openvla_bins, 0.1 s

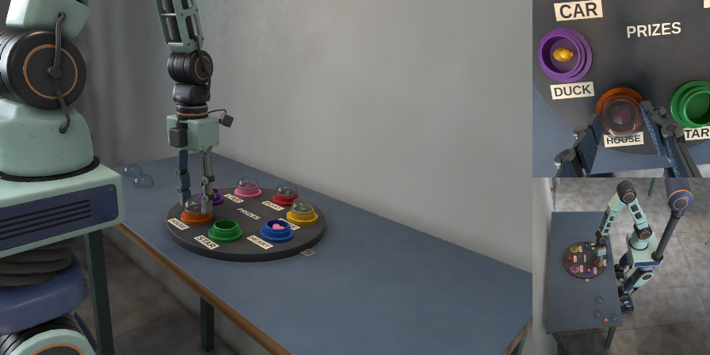R -153 48 907, -2 95 33, 80 21 -57, 53. Base. Camera 412, 4 -94 -33

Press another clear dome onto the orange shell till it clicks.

128 130 129 128 127 130 78 128 128 128
